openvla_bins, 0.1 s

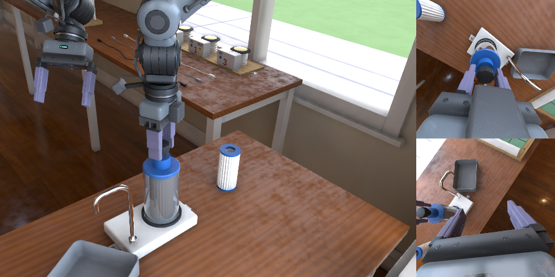R -317 -87 808, -10 99 -6, -99 -9 4, 94. L -101 19 806, -6 85 52, -37 47 -80, 45. Base. Camera 1470, 6 -85 -53

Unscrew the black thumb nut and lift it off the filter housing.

128 128 128 128 128 128 255 128 128 128 128 128 128 14 128 128 128
